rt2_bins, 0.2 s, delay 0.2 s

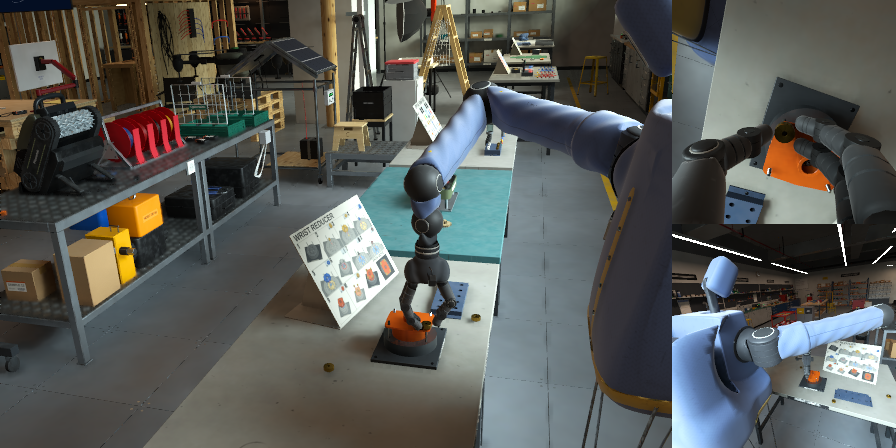R 537 -257 106, 0 1 -100, 96 29 1, 27, tips 0 -26 176, 15 23 178, -15 24 178. Base. Camera 282 1134 871, 31 -89 -33, -95 -31 -5

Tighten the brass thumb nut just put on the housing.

0 129 127 129 128 126 196 210 128 128 128 128 128 128 128 128 128 128 128 128
